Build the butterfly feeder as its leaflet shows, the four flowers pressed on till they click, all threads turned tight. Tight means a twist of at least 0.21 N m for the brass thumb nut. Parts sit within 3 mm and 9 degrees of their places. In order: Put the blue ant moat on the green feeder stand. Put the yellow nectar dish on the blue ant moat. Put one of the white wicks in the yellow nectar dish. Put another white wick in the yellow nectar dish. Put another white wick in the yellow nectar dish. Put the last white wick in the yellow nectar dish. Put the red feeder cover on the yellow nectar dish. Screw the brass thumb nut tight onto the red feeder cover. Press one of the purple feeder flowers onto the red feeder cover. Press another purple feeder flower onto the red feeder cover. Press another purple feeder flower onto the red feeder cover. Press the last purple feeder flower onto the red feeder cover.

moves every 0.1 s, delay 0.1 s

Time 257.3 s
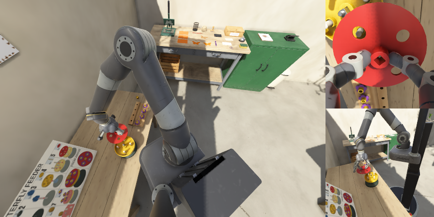C557 R417687317499600501406499533023t500476675i530597676m500522677r470596676e480544332

R523508463499510499500e495492484
R518512471499511499500e490497487
R512511481500510500500e489500490
R506507491500506500500e494501496
Re498501500
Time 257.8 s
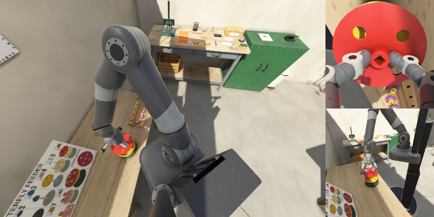C557 R427692301500600501414499551023t500476675i530597676m500522677r470596676e477539323

hold
hold
R500510500500498500500
R501519500500496499500
R500519499
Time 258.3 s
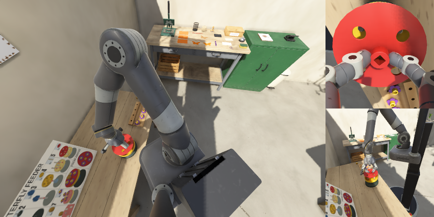C557 R427695301500600500413500550023t500476675i530597676m500522677r470596676e474541323

R499516500500499500500
R501516500
R500516500
R500510500
hold
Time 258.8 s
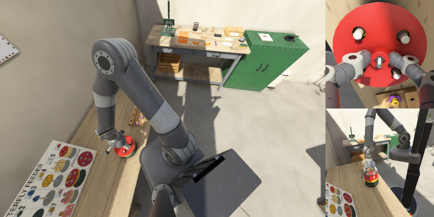C557 R428704301501600500412501548023t500476675i530597676m500522677r470596676e466547324

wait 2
Rt500515495m500476491r500499500
Rt500505499m500492498
Rt500499500m500501500r500501500
Rt500498500m500502500r500501500
R500501500t500497500m500503500
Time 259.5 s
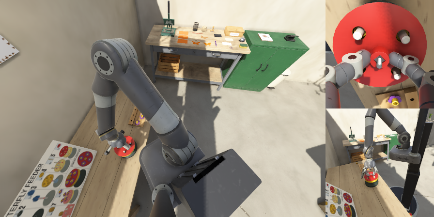C557 R427704301501600500412500548026t500474675i530597676m500524678r470596676e466547324

Rt500496500m500503500
Rt500494500i500513492m500506500r500514492
Rt500493501i500517490m500507501r500519489
Rt500493501i500516490m500507501r500519488
Rt500494501i500516489m500506501r500515489
R500499500t500495501i500511491m500505501r500511491
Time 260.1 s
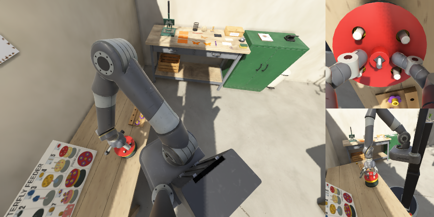C557 R427704301501600500412500548038t500468675i530612667m500529677r470613666e465547324

R500490500i500509493r500508494
R500480501t500501500m500498500
R501479506500496500500t500508498i500498502m500488497r500497502
R501486514500491500500t500501500i500501499m500499500r500500499
R500494529500488500500t500501500i500501499m500502500r500501499
